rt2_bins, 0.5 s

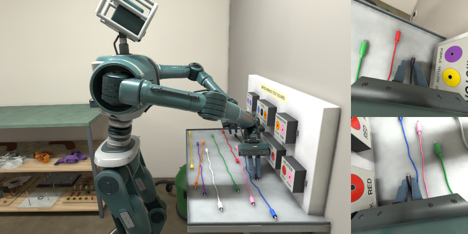R 535 -147 16, -1 -52 -86, -100 -1 1, 12. L 534 274 40, 20 51 -84, 97 -2 22, 21. Base. Camera 263 -964 507, -4 96 -29, 100 3 -4

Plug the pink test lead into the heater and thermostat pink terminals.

0 128 128 128 128 128 128 255 139 135 115 131 118 137 206 128 128 128
